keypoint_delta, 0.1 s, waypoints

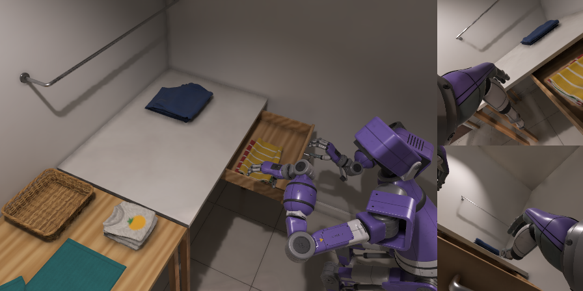R 528 1178 1234, -86 30 41, -27 -96 12, 40, tips 15 20 124, 21 75 125, 4 76 125, -12 77 122. L 249 1114 981, -27 95 15, 83 31 -46, 96, tips 15 12 123, 21 -106 124, 4 -106 126, -13 -106 122. Base. Camera 2032, 4 69 72, 100 -5 0

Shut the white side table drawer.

R510510495508516495500509500t500500499i500499500m501500500r500498500 L500501500497498502504501497t500500500i500500500m500500500r500501500 B500500500
